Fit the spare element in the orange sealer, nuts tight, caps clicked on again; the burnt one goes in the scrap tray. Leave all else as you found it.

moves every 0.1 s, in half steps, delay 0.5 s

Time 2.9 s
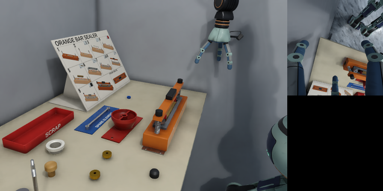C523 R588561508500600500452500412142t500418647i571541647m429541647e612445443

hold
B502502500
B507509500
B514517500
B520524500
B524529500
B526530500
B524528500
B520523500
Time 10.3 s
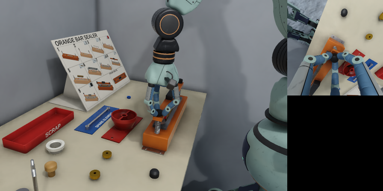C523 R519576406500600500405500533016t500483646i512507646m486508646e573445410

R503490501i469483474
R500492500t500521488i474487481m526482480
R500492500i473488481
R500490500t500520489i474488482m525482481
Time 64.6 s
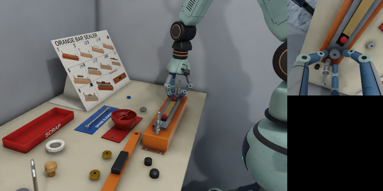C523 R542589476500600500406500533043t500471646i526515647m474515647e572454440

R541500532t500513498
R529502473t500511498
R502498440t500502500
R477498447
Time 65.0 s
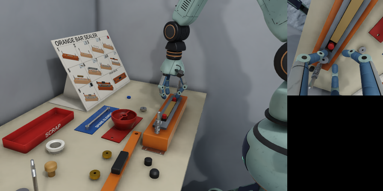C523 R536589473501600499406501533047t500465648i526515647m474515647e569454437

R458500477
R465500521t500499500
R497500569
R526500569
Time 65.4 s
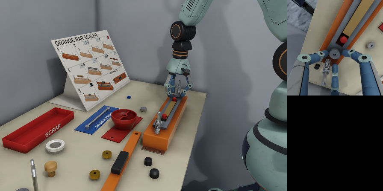C523 R542589476500600500406500533043t500472646i526515647m474515647e572454440

R539500533t500513498
R531502472t500510498
R503498442t500502499
R476498449
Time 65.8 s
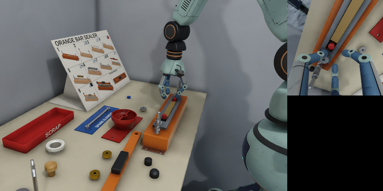C523 R536589473501600499406501533047t500465648i526515647m474515647e569454437

R455500475
R465500521
R498500568
R528500569
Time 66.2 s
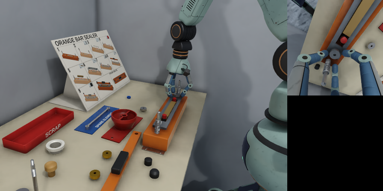C523 R542589476500600500406500533043t500471646i526515647m474515647e572454440

R539500533t500513498
R529502473t500510498
R502498440t500502500
R490498448t500499500
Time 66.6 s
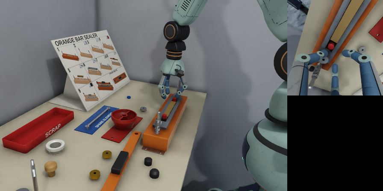C523 R536589473501600499406501533047t500465647i526515647m474515647e569454437

R492500477
hold
hold
hold
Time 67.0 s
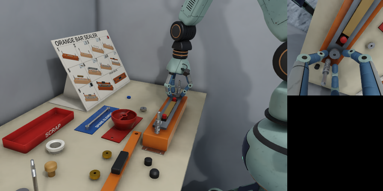C523 R542589476500600500406500533043t500471646i526515647m474515647e572454440

R478500499
R460500506
R480500545
R512498576
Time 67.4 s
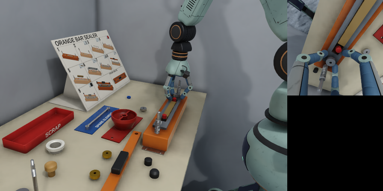C523 R541589471500600500406500533044t500470646i526515647m474515647e571453436

R536498555
R539500501t500514498
R518500454t500505499
R489498438t500501500
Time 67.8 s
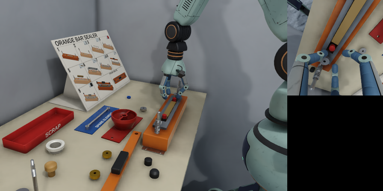C523 R536589472500600500406500533044t500469646i526515647m474515647e570454437

R465500461
R456500496
R480500547
R514500578
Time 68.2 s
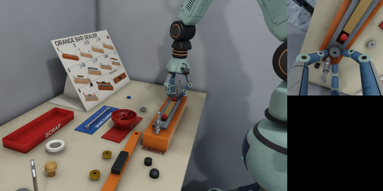C523 R543589478500600500406500533044t500470646i526515647m474515647e572454440

R534498556
R539500501t500514498
R520500453t500504499
R489498438
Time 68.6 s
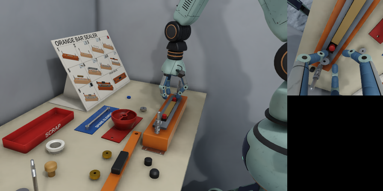C523 R536589473500600500406500533044t500470647i526515647m474515647e570454436

R463500462t500499500
R456500496
R480500545
R514500578
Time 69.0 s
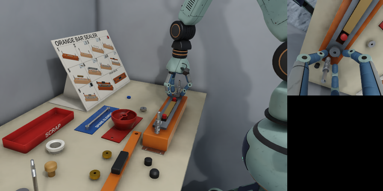C523 R543589478500600500406500533043t500471647i526515647m474515647e572454440

R534498556
R539500501t500514498
R520500453t500504499
R491500438
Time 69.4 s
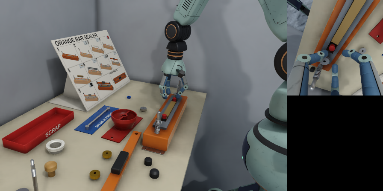C523 R536589473500600500406500533044t500470647i526515647m474515647e570454436

R465500461t500499500
R454500497
R480500547
R514500578
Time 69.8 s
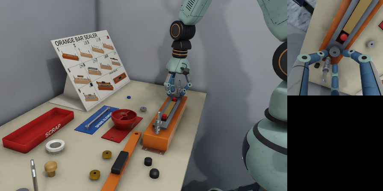C523 R543589478500600500406500533043t500471647i526515647m474515647e572454440

R534498556
R539500501t500514498
R520500453t500504499
R490498440
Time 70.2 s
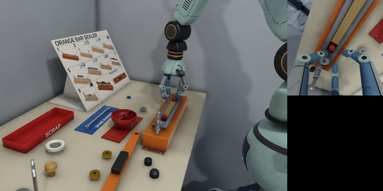C523 R536589472500600500406500533044t500470647i526515647m474515647e570454436

R463500462t500499500
R456500494
R482500545
R514500578
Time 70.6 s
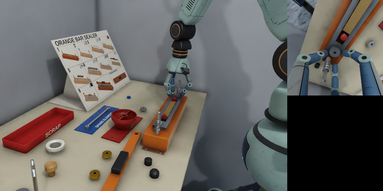C523 R543589478500600500406500533043t500471647i526515647m474515647e572454440

R534498556
R539502501t500513497
R517500452t500504499
R489498438t500501500
